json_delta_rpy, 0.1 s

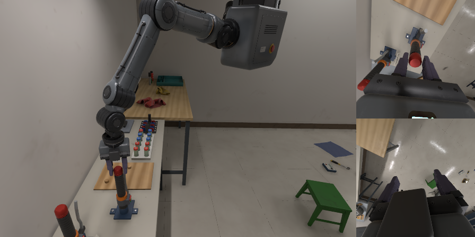R 448 -431 1351, 0 0 -100, 0 -100 0, 94. L 5 780 1011, 0 0 -100, -47 -88 0, 38. Base. Camera -512 975 1487, 65 -61 -45, -67 -74 3

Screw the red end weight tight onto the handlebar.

{"left": {"position": {"x": 0.8, "y": 0.4, "z": -0.3}, "rotation": {"roll": 0.0, "pitch": 0.0, "yaw": 5.9}}}
